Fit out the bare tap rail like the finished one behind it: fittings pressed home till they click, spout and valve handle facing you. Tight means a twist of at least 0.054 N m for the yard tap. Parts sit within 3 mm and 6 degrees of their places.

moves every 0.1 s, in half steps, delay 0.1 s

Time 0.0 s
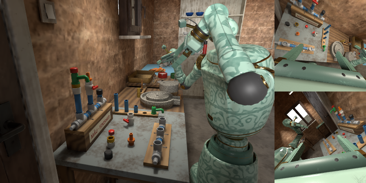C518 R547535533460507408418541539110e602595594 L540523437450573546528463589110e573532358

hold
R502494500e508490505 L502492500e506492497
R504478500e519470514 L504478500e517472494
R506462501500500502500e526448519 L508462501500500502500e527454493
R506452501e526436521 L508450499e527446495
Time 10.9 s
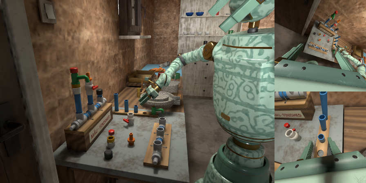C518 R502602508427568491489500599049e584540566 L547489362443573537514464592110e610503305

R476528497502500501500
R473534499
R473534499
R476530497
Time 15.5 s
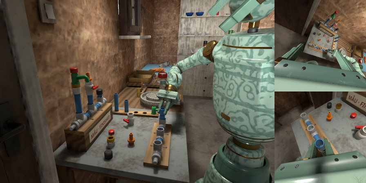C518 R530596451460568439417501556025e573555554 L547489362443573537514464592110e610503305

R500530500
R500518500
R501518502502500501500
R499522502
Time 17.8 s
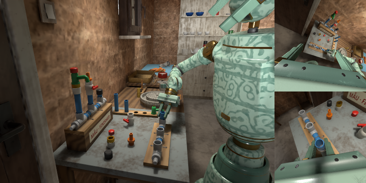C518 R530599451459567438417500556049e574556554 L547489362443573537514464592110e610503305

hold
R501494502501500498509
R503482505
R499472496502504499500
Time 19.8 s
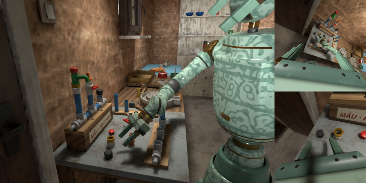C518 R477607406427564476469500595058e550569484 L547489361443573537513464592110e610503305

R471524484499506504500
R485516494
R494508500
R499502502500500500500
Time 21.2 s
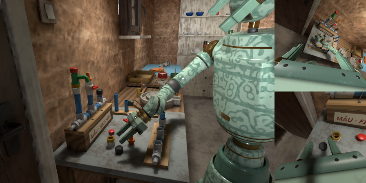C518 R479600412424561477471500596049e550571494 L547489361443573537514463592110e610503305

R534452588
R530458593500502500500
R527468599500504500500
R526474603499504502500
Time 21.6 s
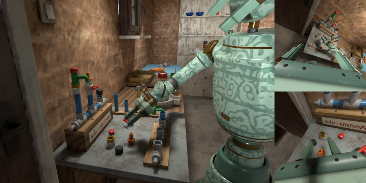C518 R487590432424560477471500596049e554571514 L547489362443573537514463592110e610503305

R523480606499504502500e534490594
R518486607500504500500
R514492608500506500500
R510496608500506500500
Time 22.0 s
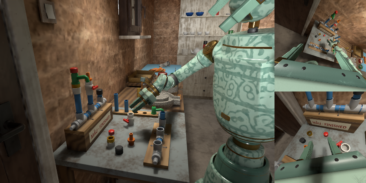C518 R491586455422559479474500596049e562567535 L547489362443573537514463592110e610503305

R507500610500506500500
R505504609500506500500
R501510608500508500500
R495514609501508502500
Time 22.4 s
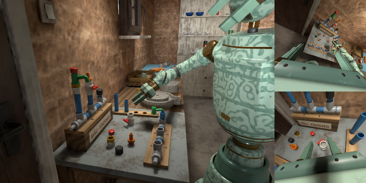C518 R493587479421559482478500598049e572555554 L547489362443573537514463592110e610503305

R491518608501508502500
R486520604499510502500
R483522591499510502500
R482524574501508502500
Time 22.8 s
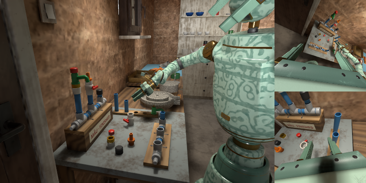C518 R490591502419558487485500599049e580543564 L547489362443573537514464592110e610503305

R485520548
R489514526500504500500
R493506511
hold
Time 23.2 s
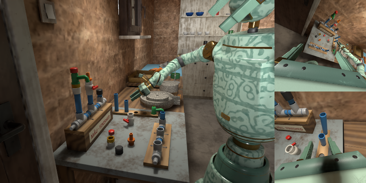C518 R487595511419557491488500599049e581542565 L547489362443573537514464592110e610503305

hold
hold
R502500501
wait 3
R492506500
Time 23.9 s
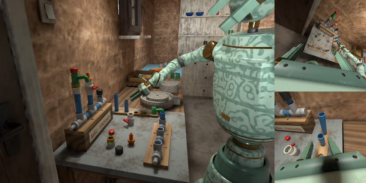C518 R487595511419557491489500599049e581542565 L547489362443573537514464592110e610503305

R482516499
R473524499
R469528500
R469530498
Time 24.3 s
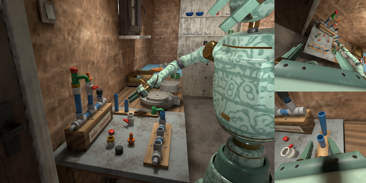C518 R482599511419557491489500599049e578547561 L547489362443573537514464592110e610503305

R472528496
R478520498
R486512498
hold
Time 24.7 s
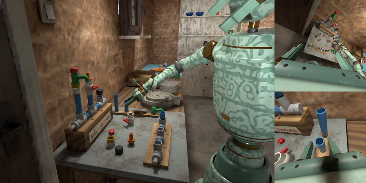C518 R476605511419557491489500599049e576552558 L547489362443573537514464592110e610503305

hold
R500498500500500500460
R499498502500500500460
R500500500500500500460
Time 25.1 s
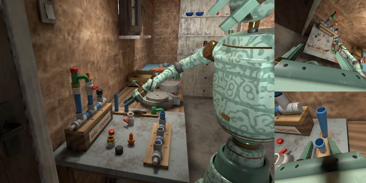C518 R476605510419557491488500599029e576552558 L547489362443573537514464592110e610503305

R500500500500500500490
R502500501500500500490
R502500501500500500490
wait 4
R500484500
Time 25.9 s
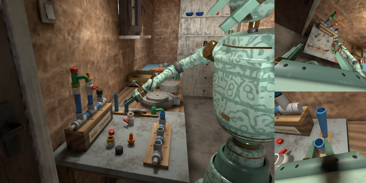C518 R476605511419557491489500599025e576552558 L547489362443573537514464592110e610503305

R501466498
R504458493
R509458484501502498500
R516450465500504494500
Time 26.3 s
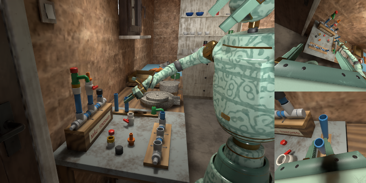C518 R477597509419558491489500599025e575549559 L547489362443573537514464592110e610503305

R525442447500504492500
R531440432500502492500
R536442423500502494500
R539448417500502494500
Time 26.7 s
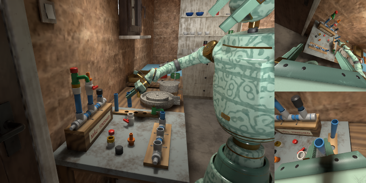C518 R484585495422563493491500600025e570549556 L547489362443573537514464592110e610503305

R543452412
R545460411501500498500
R546466409501500498500
R548472409
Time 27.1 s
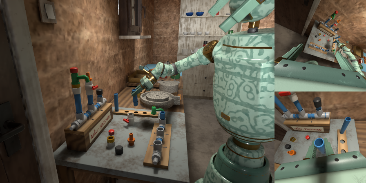C518 R494576475424565494492500600025e561556545 L547489362443573537513464592110e610503305

R548478409500498500500
R550486408499498502500
R553494407499500504500
R554502409499500504500
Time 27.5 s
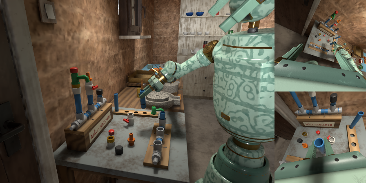C518 R505573455423563493491501600025e554566525 L547489362443573537513464592110e610503305

R554510411499498504500e506552402
R553518413500498506500
R554526417500498508500
R547530428498498508500
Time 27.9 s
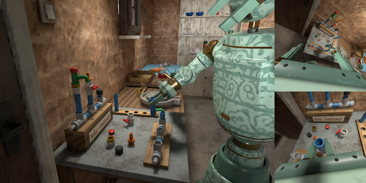C518 R516577436420560492490500599025e557576505 L547489362443573537513464592110e610503305

R538530444498498506500
R527524464
R516516480499498502500
R507508491
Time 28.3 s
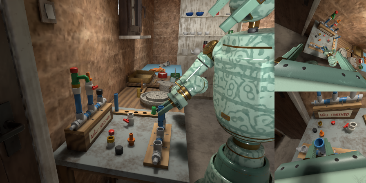C518 R522582427419557490489501599025e560579498 L547489361443573537514464592110e610503305

hold
hold
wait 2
R499502502
R495508505500502500500
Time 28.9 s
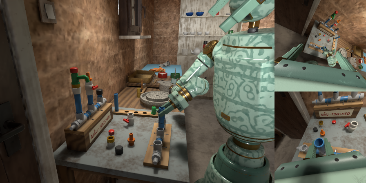C518 R522583426419557490488501599025e559579498 L547489362443573537514464592110e610503305

R495518505
R499530502
R502536501
R502536501
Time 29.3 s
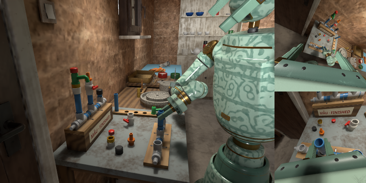C518 R522589427418557491490501599025e559579500 L547489362443573537514464592110e610503305

R500532500
R500520500
R500522500
R500524500
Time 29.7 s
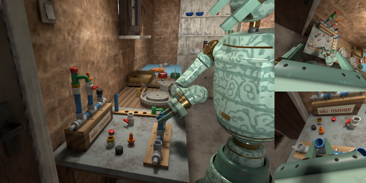C518 R522591427418556491490501599025e559578501 L547489362443573537514464592110e610503305

R500526500
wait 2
R502528501
R502520501
R502510501
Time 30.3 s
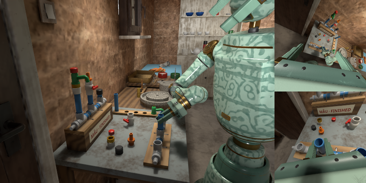C518 R522591427417556491490501599025e559578501 L547489362443573537514464592110e610503305

R502506501
R502504501
hold
hold
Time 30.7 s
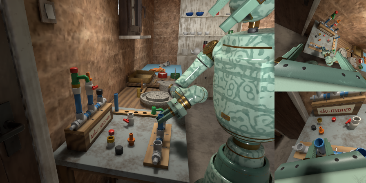C518 R521591427418556491490501599025e559579501 L547489362443573537514464592110e610503305

hold
R502502501
R502498501
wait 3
R502498501499500498524
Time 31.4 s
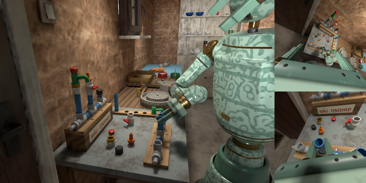C518 R522592427418556491490501599025e559579501 L547489362443573537514464592110e610503305

hold
hold
R500500500501500498500
R502494501
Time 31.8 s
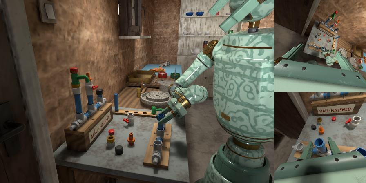C518 R522591427418557491490501599049e559579501 L547489362443573537514464592110e610503305

R506480502
R500470500501500498500
R484462500501502498500
R464456509501504496500
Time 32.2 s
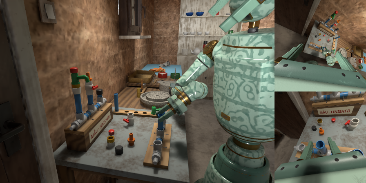C518 R520585427419558491490501600049e559579499 L547489362443573537514464592110e610503305

R446450529501504496500
R436454551499504496500
R437466572
R442478584501500498500
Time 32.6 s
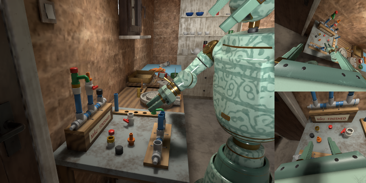C518 R508576437421561493493501600049e554573506 L547489361443573537514464592110e610503305

R446488591
R451496596500498500500
R455502597
R456504598499498502500
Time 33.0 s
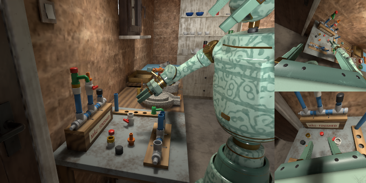C518 R496575458421561493491501600049e554563529 L547489362443573537514464592110e610503305

R459508597499496502500
R458510598
R461514597501498502500
R459516597
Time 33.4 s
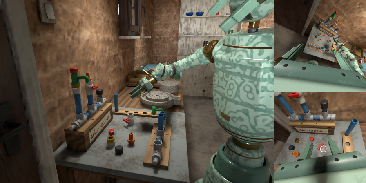C518 R487577479420560491489500599049e563552549 L547489362443573537514464592110e610503305

R459518595499498502500
R459520595
R457520596
R458520586499500502500
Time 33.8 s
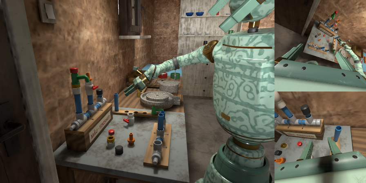C518 R477582501420559491488500599049e570543559 L547489362443573537514464592110e610503305

R461518572
R471514554
R480510534
R489506518
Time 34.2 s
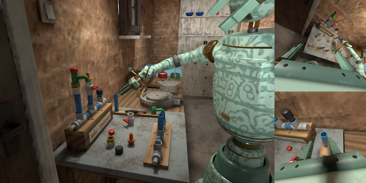C518 R470585513420559490488500599049e572541560 L547489362443573537514464592110e610503305

R496502505
hold
hold
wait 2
R487510501
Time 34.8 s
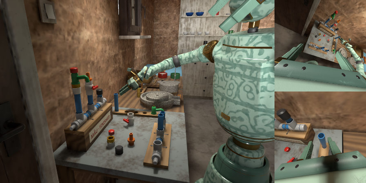C518 R470585514419559491489500599049e572541560 L547489362443573537514464592110e610503305

R472522503501500502500
R462532502
R461536500499500502500
R469528498
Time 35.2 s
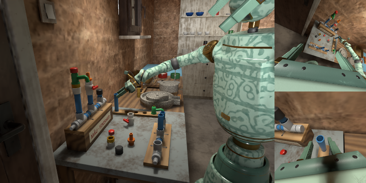C518 R462592514419558491489500599049e568546555 L547489362443573537514464592110e610503305

R480518499
R490508499
hold
hold
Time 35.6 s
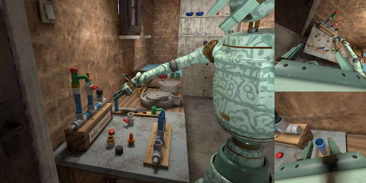C518 R459595514419557491488500599049e566548553 L547489362443573537514464592110e610503305

R502498501500500500460
R502498501500500500460
R500498500500500500462
hold
hold
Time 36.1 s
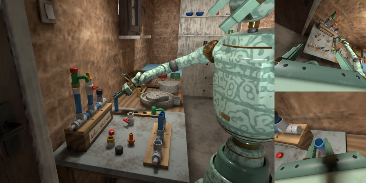C518 R459594514419557490488500599025e566548553 L547489362443573537514464592110e610503305

R502500501
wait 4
R500482500
R500468500
R505462491500498500500
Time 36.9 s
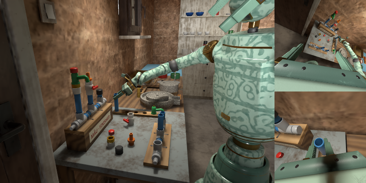C518 R459592514419557491489500599025e566547554 L547489362443573537514464592110e610503305

R510462478500496500500
R519456460501492498500
R529450440501488498500
R536448423501486498500
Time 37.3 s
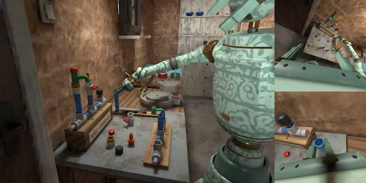C518 R462583507420558487484500599025e565544555 L547489362443573537514464592110e610503305

R540450416499484498500
R543452410498484499500
R544458406500484500500
R547466405500486500500
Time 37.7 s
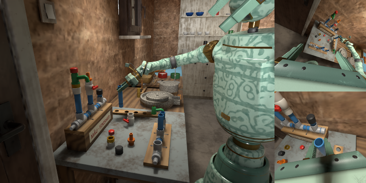C518 R471573488422559478473500596025e562543553 L547489362443573537514464592110e610503305

R547472403500486500500
R547478403498486499500
R550482402498486499500
R550488402499486502500
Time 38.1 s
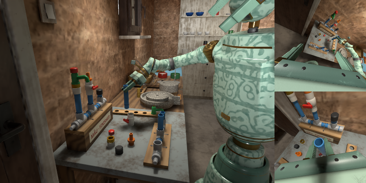C518 R482567467425559470463500593025e556546545 L547489362443573537514464592110e610503305

R550492402499488502500
R549496404498488501500
R550500402498488501500
R550504402499490502500
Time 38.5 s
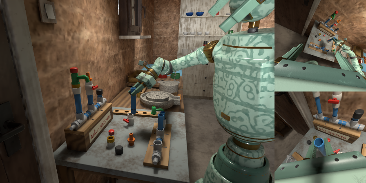C518 R493566445428558462454500589025e549553532 L547489362443573537513464592110e610503305

R550508402500490500500
R549510404498490499500
R549510404498490499500
R549512404500490500500
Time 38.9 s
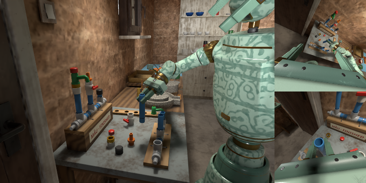C518 R504568423430557457448501585025e544559514 L547489362443573537513464592110e610503305

R549514406500490500500
R544514415498492499500
R536512429500494500500
R525510453500494500500
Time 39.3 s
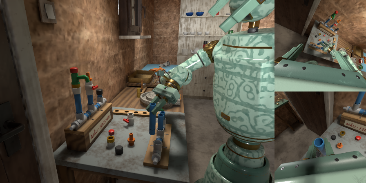C518 R513572403433558453442501582025e544562496 L547489361443573537513464592110e610503305

R516508473
R507504489
R503500497
hold
